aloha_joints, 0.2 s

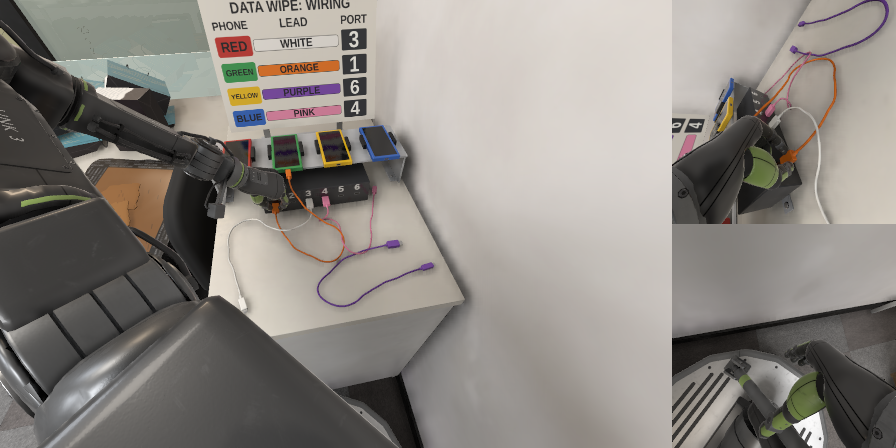R joints -17 3 -2 25 27 0 65, 43 -219 411, 13 57 -81, 9 -82 -57, 96, tips 15 -12 123, 21 106 124, 4 106 125, -13 107 122, -28 104 102. L joints -14 115 -33 109 14 10 52, 375 463 924, 19 20 -96, -72 69 0, 2, tips 14 -37 123, 16 -63 124, 7 -45 62, -10 -43 56, -22 -42 51. Torso joints 470. Base. Head 37 50. Camera 81 47 1434, 52 38 -77, 60 -80 0
[-0.242, 2.000, -0.583, 1.910, 0.252, 0.168, 0.907, 0.02, 0.014, -0.037, 0.123, 0.016, -0.063, 0.124, 0.007, -0.045, 0.062, -0.010, -0.043, 0.056, -0.022, -0.042, 0.051, -0.289, 0.052, -0.033, 0.443, 0.480, 0.002, 1.142, 1.00, 0.015, -0.012, 0.123, 0.021, 0.106, 0.124, 0.004, 0.106, 0.125, -0.013, 0.107, 0.122, -0.028, 0.104, 0.102, 0.470, 0.000, 0.000, 0.000, 0.639, 0.873]

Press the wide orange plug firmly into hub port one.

[-0.244, 2.000, -0.585, 1.901, 0.251, 0.168, 0.907, 0.00, 0.019, -0.068, 0.107, 0.021, -0.032, 0.109, 0.007, -0.045, 0.062, -0.011, -0.043, 0.056, -0.022, -0.042, 0.051, -0.290, 0.051, -0.029, 0.445, 0.477, 0.001, 1.140, 1.00, 0.015, -0.012, 0.123, 0.021, 0.106, 0.124, 0.004, 0.106, 0.125, -0.013, 0.107, 0.122, -0.028, 0.104, 0.102, 0.470, 0.000, 0.000, 0.000, 0.638, 0.873]
